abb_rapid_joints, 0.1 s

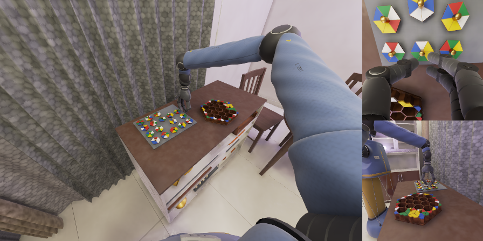R joints 105 26 -118 82 -70 16 122, 891 -174 74, 0 0 -100, 91 41 0, 15, tips 0 -19 176, 15 19 178, -15 18 178. Torso joints 659. Base. Head -10 42. Camera 141 -18 661, 73 -13 -67, -17 -98 0
MoveAbsJ [104.7,25.9,-117.7,82.4,-70.4,15.5,121.9], vmax, fine, tool0;
g_MoveTo 15.3;
Set_thumb [0.0,-19.4,176.2];
Set_index [15.2,18.5,178.1];
Set_middle [-15.2,18.2,177.7];
Set_torso [658.9];
Set_base [0.0,0.0,0.0];
Set_head [-10.0,42.1];

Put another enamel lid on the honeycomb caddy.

MoveAbsJ [104.2,26.0,-117.7,82.6,-69.8,15.0,122.2], vmax, fine, tool0;
Set_thumb [0.0,-18.9,176.3];
Set_index [15.2,18.6,178.0];
Set_middle [-15.2,18.3,177.7];
